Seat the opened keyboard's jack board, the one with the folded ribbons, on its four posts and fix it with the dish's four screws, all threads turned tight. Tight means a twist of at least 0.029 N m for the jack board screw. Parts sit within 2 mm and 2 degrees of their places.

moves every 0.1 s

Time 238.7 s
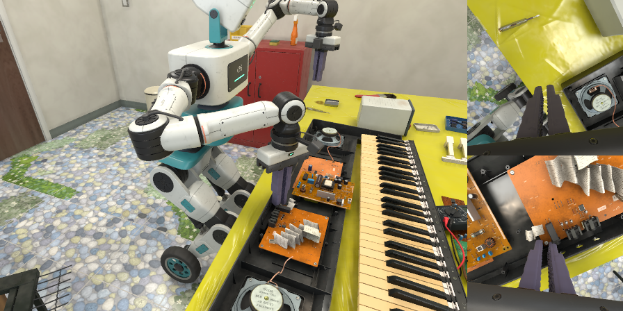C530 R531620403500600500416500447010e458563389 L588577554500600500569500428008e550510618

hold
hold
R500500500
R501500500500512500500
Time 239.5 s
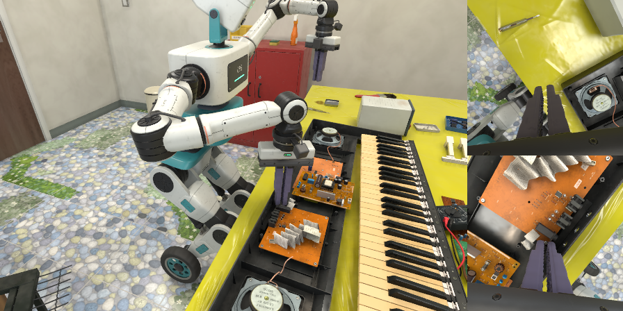C530 R532620403500600500400500506006e459564389 L588577554500600500569500428008e550510618

R502500500500518500500
hold
R500500500
hold
R500500500500500500504
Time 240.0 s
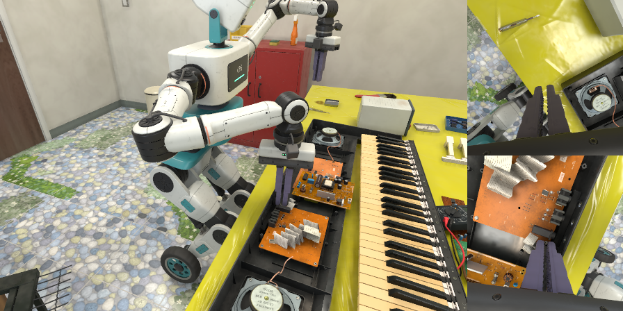C530 R533620403500600500402500522006e460564389 L588577554500600500569500428008e550510618

hold
R499500500500489500500
R497500500500468499500
R496500500500453499500
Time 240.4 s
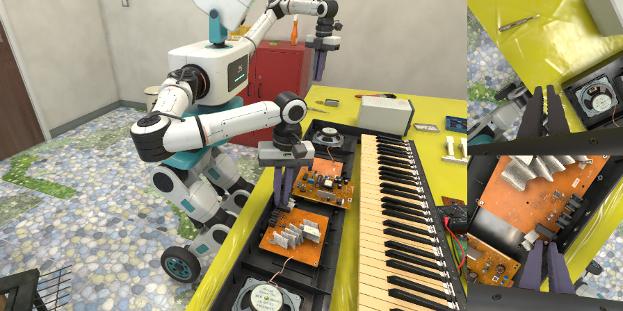C530 R532620403501600500401501490010e459564389 L588577554500600500569500428008e550510618

R496500499500449500500
R497500499500460500500
R498500499500481500500
hold
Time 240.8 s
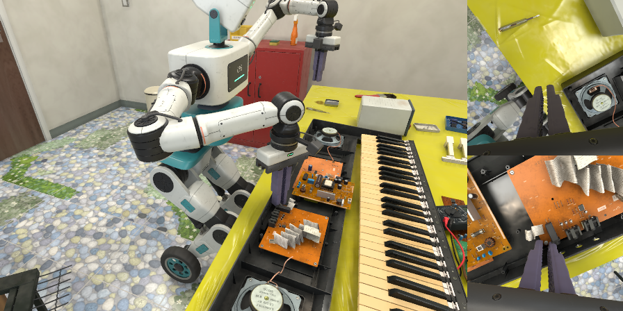C530 R531619403501600500416501446010e457564389 L588577554500600500569500428008e550510618

hold
R500500500500501500496
hold
hold
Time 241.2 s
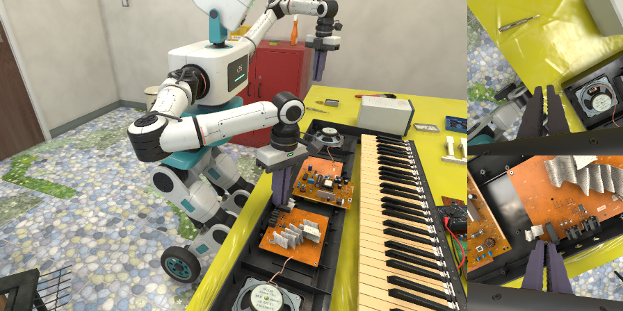C530 R531619403501600500415501447006e457564389 L588577554500600500569500428008e550510618

hold
R500500500500503500500
R502500501500521500500e503498500
R503500501500541501500
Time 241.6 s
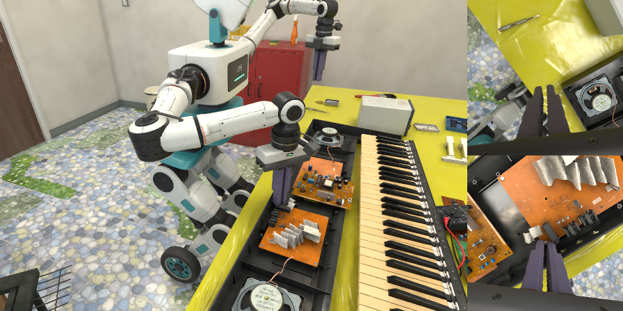C530 R531619403501600500406501467006e458564389 L588577554500600500569500428008e550510618

R504500501500550500500
R504500500500548500500
R503500500501530500500
hold
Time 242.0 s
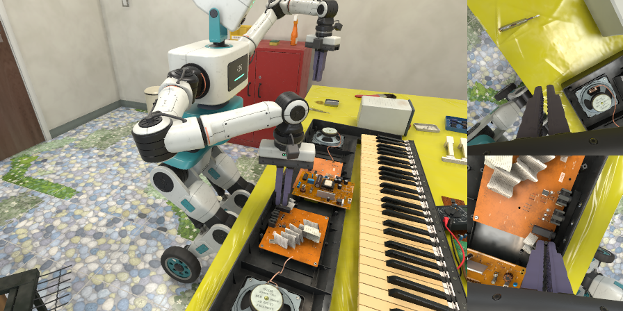C530 R533620403500600501402500522006e460564389 L588577554500600500569500428008e550510618

hold
hold
R500500500500500500504
hold
R499500500500488500500
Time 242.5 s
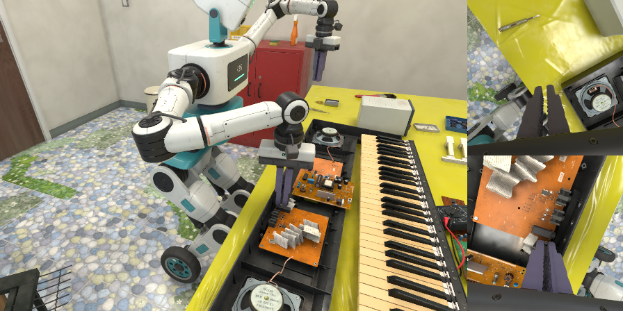C530 R533620403500600501403500522006e460564389 L588577554500600500569500428008e550510618

R498500500499467499500
R496500500499453499500
R495500499500449500500e496497500
R497500499500461500500e497496500
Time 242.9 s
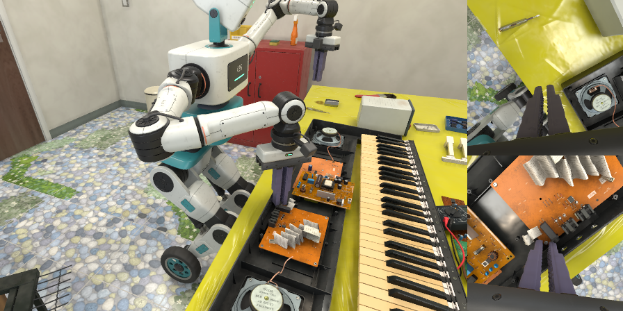C530 R531620403501600500408501461010e458564389 L588577554500600500569500428008e550510618

R499500499500482500500
hold
hold
R500500500500500500496
hold
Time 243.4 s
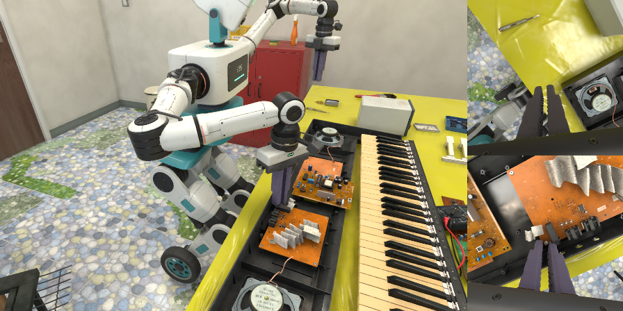C530 R531620403501600500415501447010e457563389 L588577554500600500569500428008e550510618

hold
hold
R500500500500504500500
R501500501500522500500
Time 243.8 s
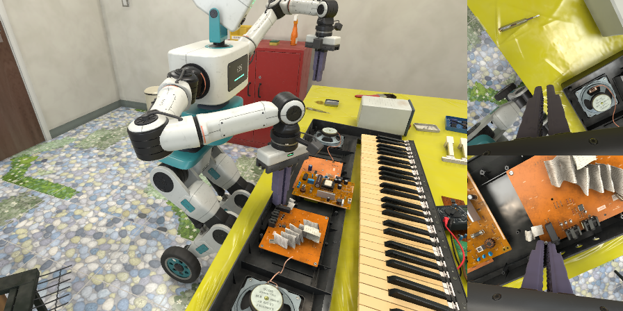C530 R531620403501600500414501449006e457563389 L588577554500600500569500428008e550510618

R503500501500541500500
R504500501500549500500
R504500500500547500500
R503500500501530500500
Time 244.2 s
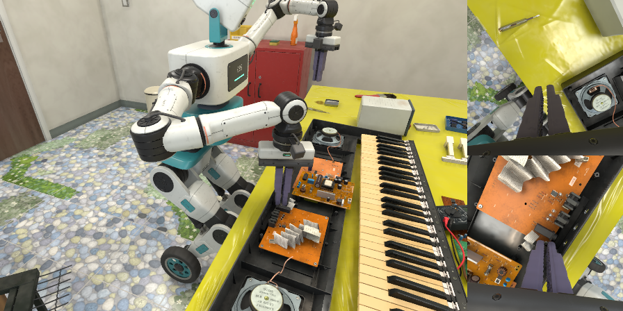C530 R532620403501600500401501513006e459564389 L588577554500600500569500428008e550510618

R501500500
R500500500500501500500
hold
R500500500500500500504
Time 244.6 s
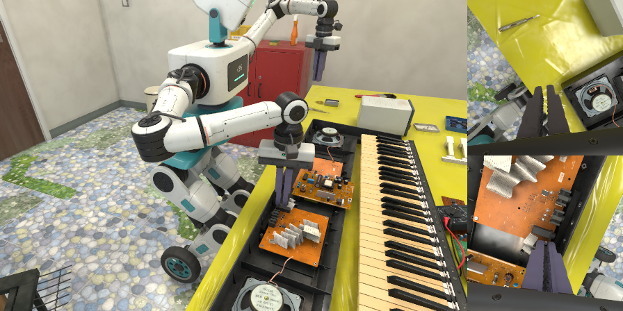C530 R533620403501600500402501522006e459564389 L588577554500600500569500428008e550510618

hold
R500500500500496500500
R498500500500478500500
R497500500500459500500
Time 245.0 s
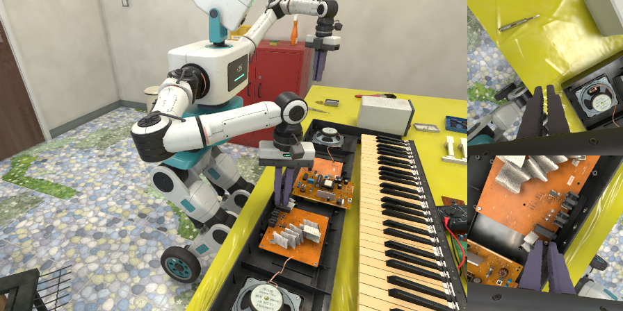C530 R532620403501600501400501499010e459564389 L588577554500600500569500428008e550510618

R496500500499450500500
R496500499499452500500
R498500499500471500500
R499500499500490500500
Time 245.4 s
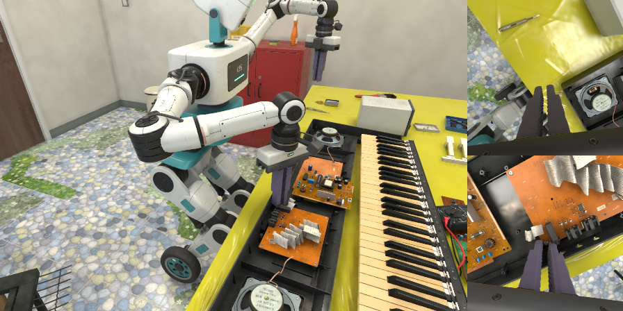C530 R531620403500600500415500447010e458564389 L588577554500600500569500428008e550510618

hold
hold
R500500500500501500496
hold
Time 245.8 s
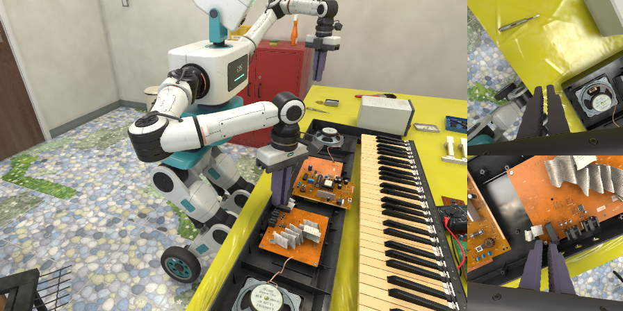C530 R531620403500600500416500447010e458564389 L588577554500600500569500428008e550510618

hold
hold
R500501500500503500500
R502501501500522500500e500497499
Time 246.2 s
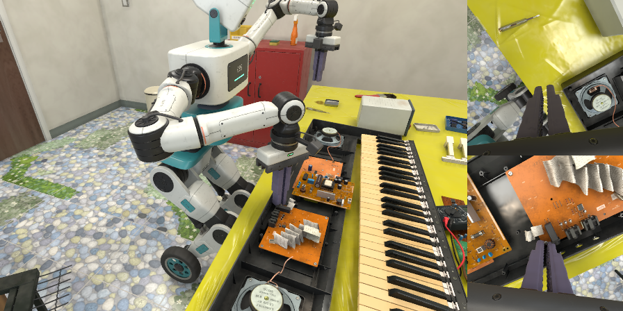C530 R531620403501600500412500452006e458564389 L588577554500600500569500428008e550510618

R503501501501541500500
R504500501501550500500
R504500500500548500500
R503501500500529500500
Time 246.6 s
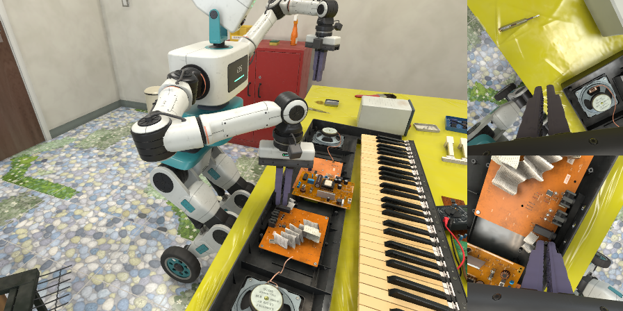C530 R532620403501600500401501513006e459564389 L588577554500600500569500428008e550511618

R501500500500510500500
hold
hold
R500500500500500500504
hold
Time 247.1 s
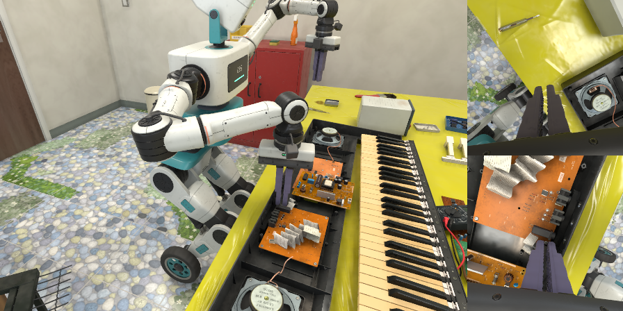C530 R533620403500600500403500522006e459564389 L588577554500600500569500428008e550511618

R500500500500496500500
R498500500500478500500
R497500500500459500500
R496501500500450500500
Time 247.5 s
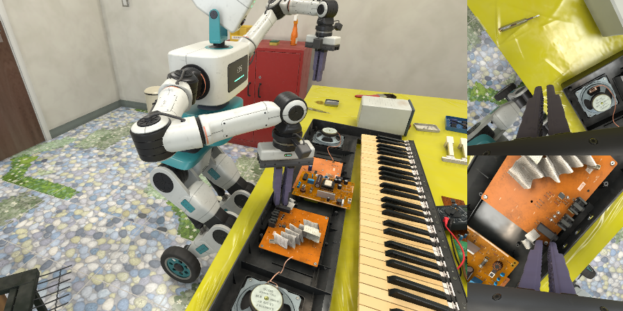C530 R532620403500600500402500480010e459564389 L588577554500600500569500428008e550511618

R496501499500452500500
R498500499500470500500
hold
hold
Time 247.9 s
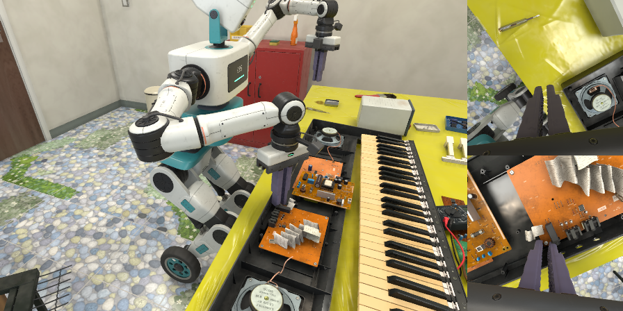C530 R531620403500600500416500447010e458564389 L588577554500600500569500428008e550511618

hold
R500500500500500500496
hold
hold
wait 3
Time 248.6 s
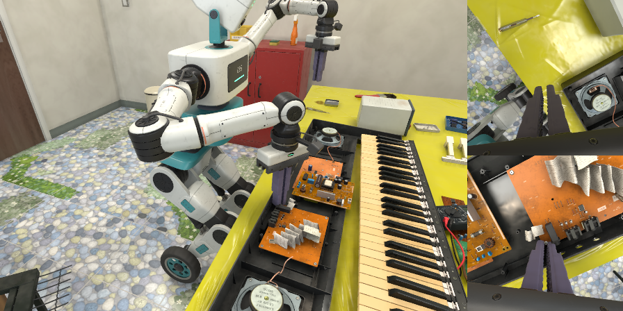C530 R531620403500600500416500446006e458564389 L588577554500600500569500428008e550511618

R501500501500512500500
R502500501500533500500
R504500501500546500500e504498500
R504500500500550500500e504498500
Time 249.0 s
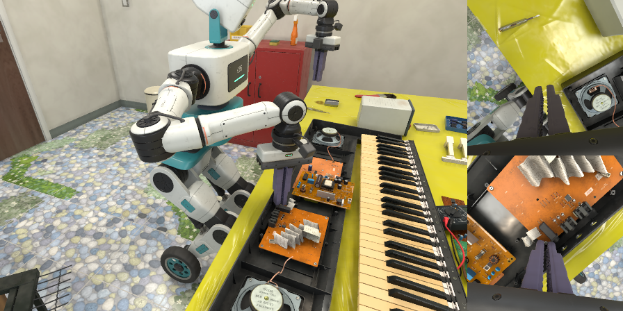C530 R532620403500600500401500486006e459564389 L588577554500600500569500428008e550510618

R504500500500540500500e503500500
R502500500500519500500e502501500
hold
hold
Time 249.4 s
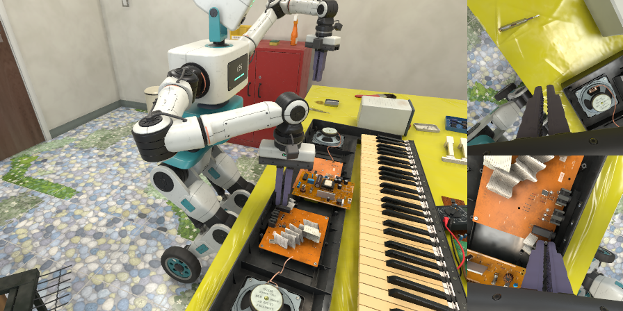C530 R533620403500600500402500522006e460564389 L588577554500600500569500428008e550510618

hold
R500500500500500500504
hold
R499500500500488500500
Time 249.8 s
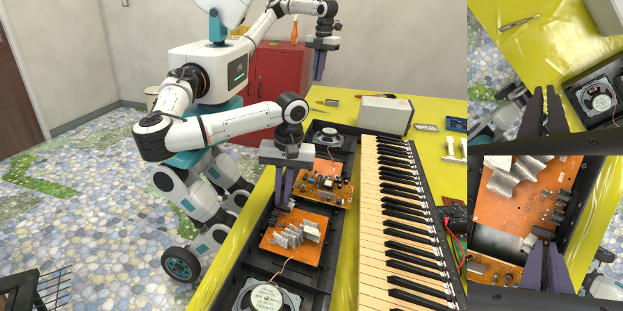C530 R533620403500600500402500522010e460564389 L588577554500600500569500428008e550510618

R498500500500467499500
R496500500500454499500
R495500499500450500500
R497500499500460500500
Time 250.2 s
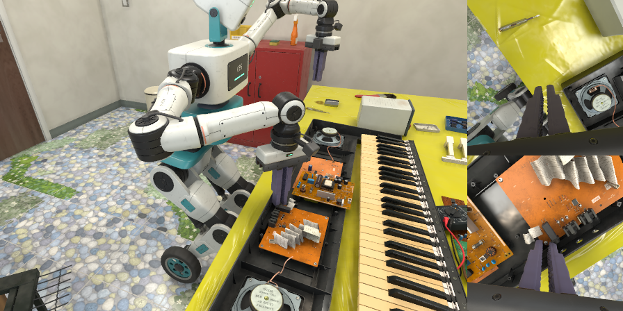C530 R531620403501600500411501455010e458564389 L588577554500600500569500428008e550510618

R499500500500481500500
hold
R500500500
hold
R500500499500500500496
hold
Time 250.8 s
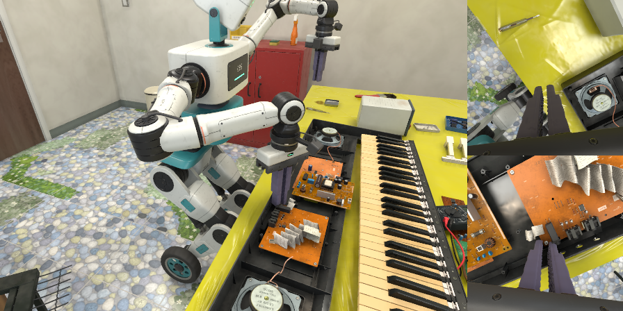C530 R531620403501600500416501446010e457564389 L588577554500600500569500428008e550510618

R500500500
hold
R501500501500512500500
R502500501500533500500
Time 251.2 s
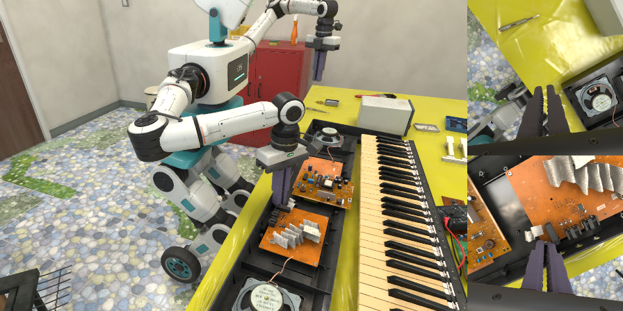C530 R531620403501600500414501449006e458564389 L588577554500600500569500428008e550510618

R504500501500546500500
R504500501501550501500e504498499
R504500500501540500500
R502500500500519500500
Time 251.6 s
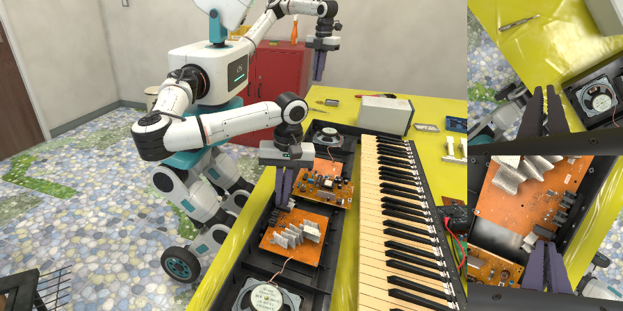C530 R533620403500600500402500518006e459564389 L588577554500600500569500428008e550510618

hold
hold
R500500500500500500504
hold
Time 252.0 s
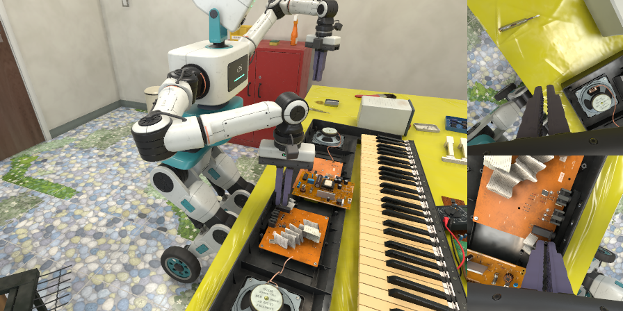C530 R533620403500600500402500522006e459564389 L588577554500600500569500428008e550510618

R500500500500496500500
R498500500500478500500
R497500500500459500500
R496500499500450499500
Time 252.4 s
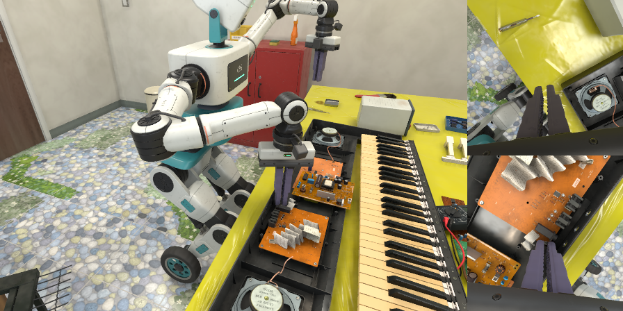C530 R532620403500600500401500490011e459564389 L588577554500600500569500428008e550510618

R496500499500452499500
R497500499500471500500
R499500500500490500500
hold
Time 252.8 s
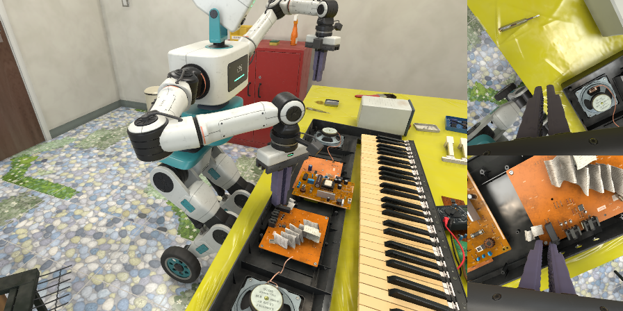C530 R531620403501600501416501446010e457564389 L588577554500600500569500428008e550510618

hold
hold
hold
R500500500500500500496
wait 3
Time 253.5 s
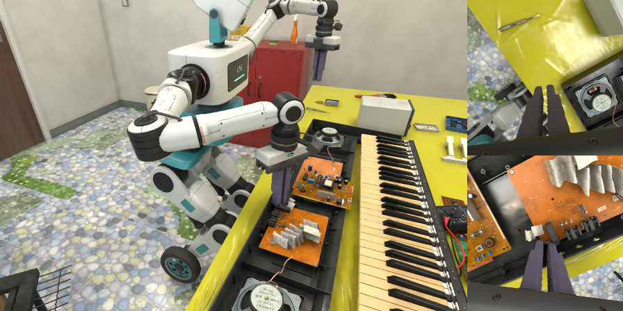C530 R531620403501600501416501446006e457564389 L588577554500600500569500428008e550510618

hold
hold
R501500500500512500500
R502500501500533501500
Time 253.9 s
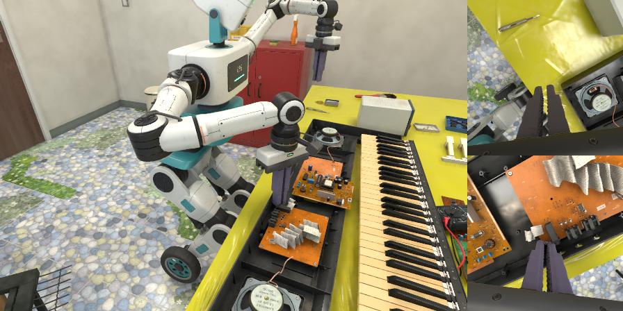C530 R531620403501600501412501453006e457564389 L588577554500600500569500428008e550510618

R504500501500547501500
R504501500500551500500
R503501500500539500500e503498500
R502500500500518500500
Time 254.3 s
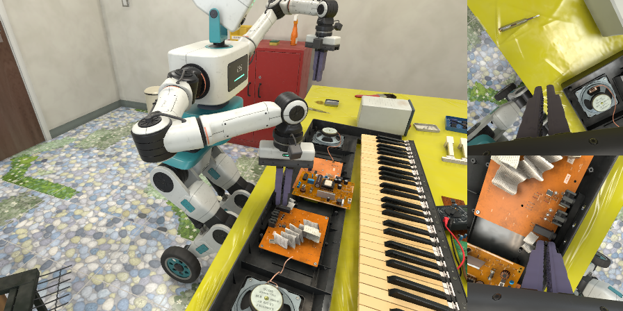C530 R533620403500600500402500518006e459564389 L588577554500600500569500428008e550510618

hold
hold
R500500500500500500500
hold
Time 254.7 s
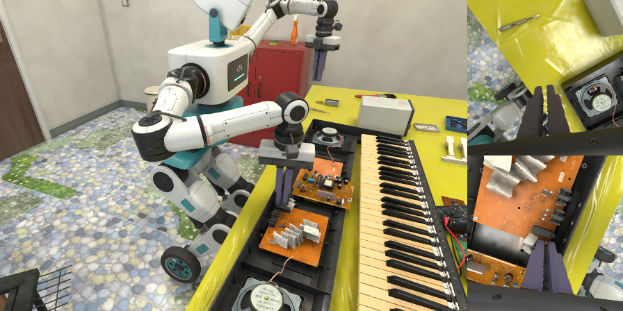C530 R533620403500600500402500522006e460564389 L588577554500600500569500428008e550510618

hold
R500500500500500500504
hold
R499500500500488500500
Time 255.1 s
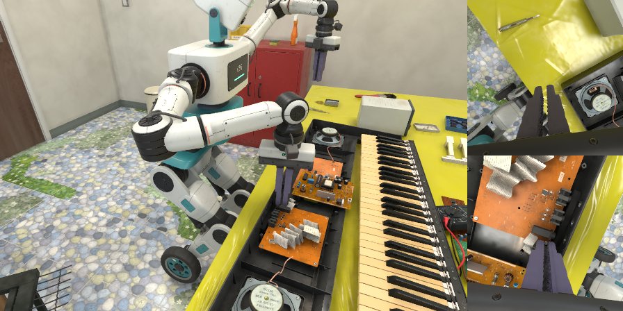C530 R533620403500600500402500522006e460564389 L588577554500600500569500428008e550510618

R497500500500467500500
R496500500500453500500
R496500499500449499500
R497500499500461499500
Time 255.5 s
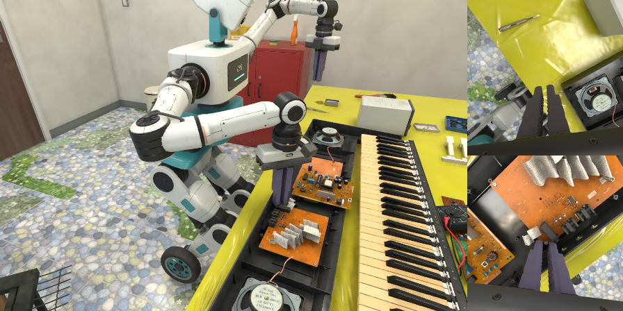C530 R531620403501600500408501461010e458564389 L588577554500600500569500428008e550510618

R499500499500482500500
hold
hold
R500500500500500500500
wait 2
R500500500500500500496
hold
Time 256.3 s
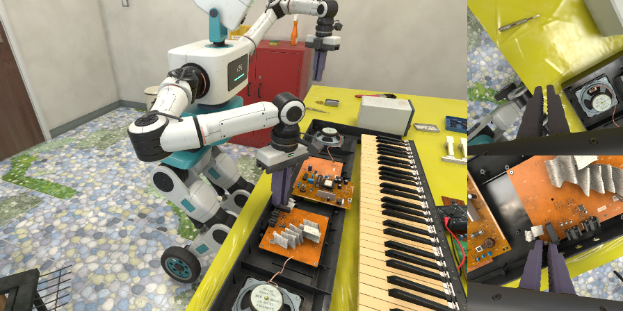C530 R531620403500600500416501446010e458564389 L588577554500600500569500428008e550510618

hold
hold
hold
hold
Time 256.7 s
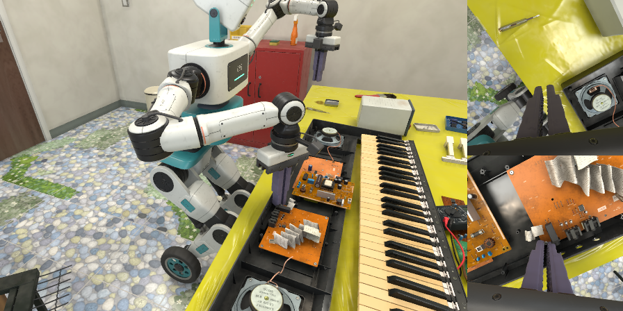C530 R531620403500600500416501446006e458564389 L588577554500600500569500428008e550510618

R501500500500512500500
R502500501500533500500
R504500501500547500500
R504500501500550500500
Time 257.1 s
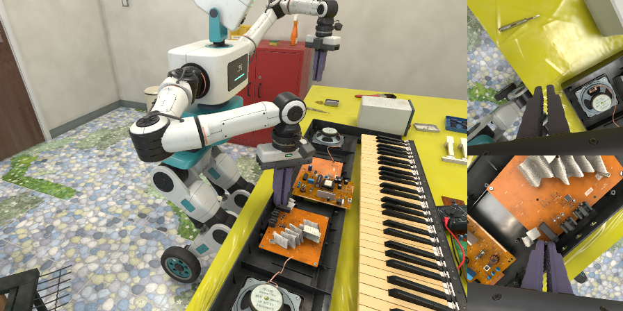C530 R532620403501600500401501486006e459564389 L588577554500600500569500428008e550510618

R503500500500539500500e504499500
R502500500500519500500
hold
hold
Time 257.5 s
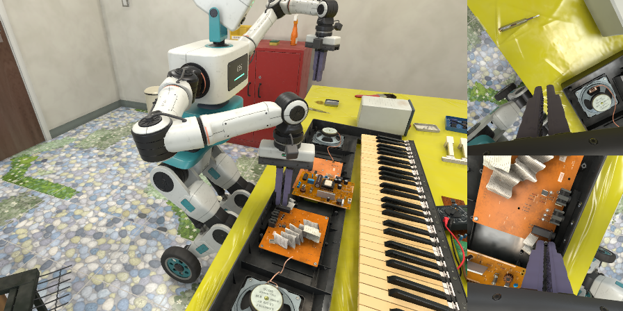C530 R533620403500600500403500522006e459564389 L588577554500600500569500428008e550510618

R500500500500500500504
hold
R500500500500496500500
R498500500500478500500
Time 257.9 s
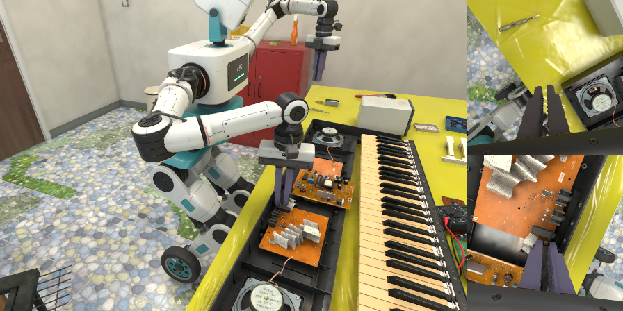C530 R533620403500600500402500520010e459564389 L588577554500600500569500428008e550510618

R497500500500459500500
R496500500500450500500
R496500499500452500500
R498501499500470500500
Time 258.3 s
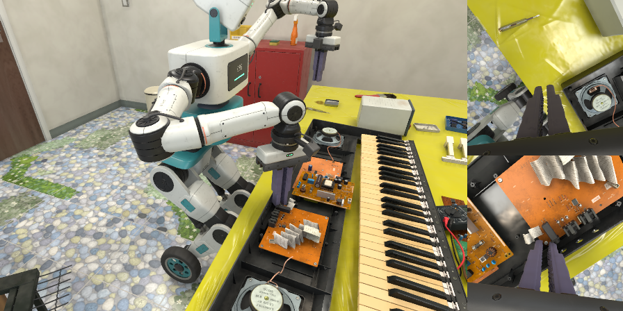C530 R531620403500600500408500462010e458564389 L588577554500600500569500428008e550510618

hold
R500500500
hold
R500499500500500500496
hold
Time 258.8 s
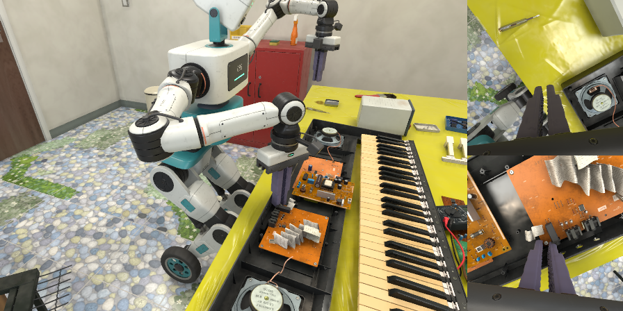C530 R531620403500600500416500447010e458564389 L588577554500600500569500428008e550510618

R500500500
hold
R500500500500504500500
R502500501500522500500
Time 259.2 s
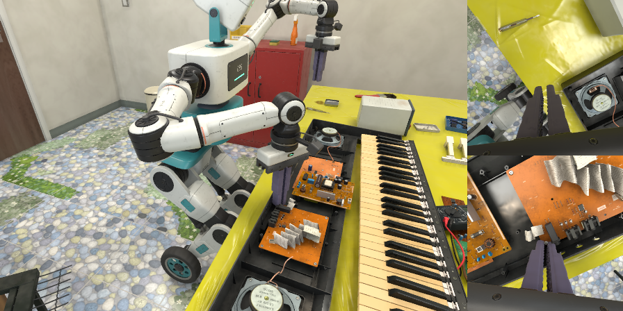C530 R531620403500600500414500448006e458564389 L588577554500600500569500428008e550510618

R503500501500541500500e502498499
R504500501500549500500
R504500500500548500500
R503500500500530500500
